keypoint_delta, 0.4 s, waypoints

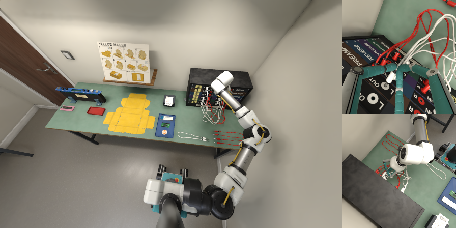R 444 778 614, 36 91 20, -93 35 11, 1, tips 0 -12 200, 3 1 200, -4 3 201. Base. Camera 1860, 0 86 51, 100 0 0

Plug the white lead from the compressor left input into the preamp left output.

R502510483517475553480488558t500519492i477488488m525485487 B500500500
